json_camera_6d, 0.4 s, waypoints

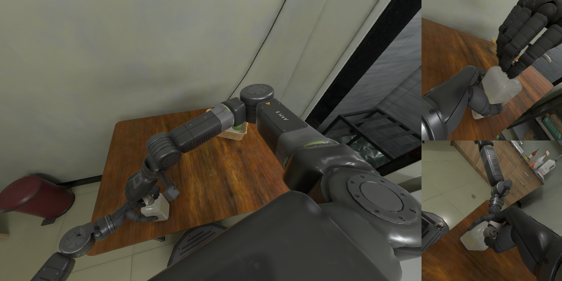R -204 196 467, -1 63 78, -88 36 -30, 24, tips 15 28 124, 21 67 126, 4 66 125, -12 59 122, -28 61 109. L -208 252 537, 90 24 36, 5 78 -63, 60, tips 15 -7 125, 21 -83 126, 4 -83 125, -12 -82 122, -27 -81 109. Base. Head -28 50. Camera 658, 1 -63 -78
{"right": {"position": [-0.204, 0.196, 0.467], "rotation": [0.471, 0.688, -0.553, -0.882, 0.362, -0.301], "gripper": 0.024, "thumb": [0.015, 0.028, 0.124], "index": [0.021, 0.067, 0.126], "middle": [0.004, 0.066, 0.125], "ring": [-0.012, 0.059, 0.122], "little": [-0.028, 0.061, 0.109]}, "left": {"position": [-0.208, 0.252, 0.537], "rotation": [0.429, -0.581, -0.692, 0.046, 0.779, -0.625], "gripper": 0.060, "thumb": [0.015, -0.007, 0.125], "index": [0.021, -0.083, 0.126], "middle": [0.004, -0.083, 0.125], "ring": [-0.012, -0.082, 0.122], "little": [-0.027, -0.081, 0.109]}, "base": [0.000, 0.000, 0.000], "head": [-0.488, 0.871]}

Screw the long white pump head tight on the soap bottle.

{"right": {"position": [-0.203, 0.197, 0.466], "rotation": [-0.281, 0.750, -0.599, -0.960, -0.222, 0.171], "gripper": 0.011, "thumb": [0.015, 0.028, 0.123], "index": [0.021, 0.062, 0.125], "middle": [0.004, 0.061, 0.124], "ring": [-0.012, 0.059, 0.122], "little": [-0.027, 0.061, 0.109]}, "left": {"position": [-0.209, 0.252, 0.537], "rotation": [0.431, -0.582, -0.690, 0.047, 0.778, -0.627], "gripper": 0.045, "thumb": [0.015, -0.038, 0.121], "index": [0.020, -0.065, 0.124], "middle": [0.004, -0.074, 0.124], "ring": [-0.012, -0.077, 0.121], "little": [-0.027, -0.081, 0.109]}, "base": [0.000, 0.000, 0.000], "head": [-0.488, 0.871]}
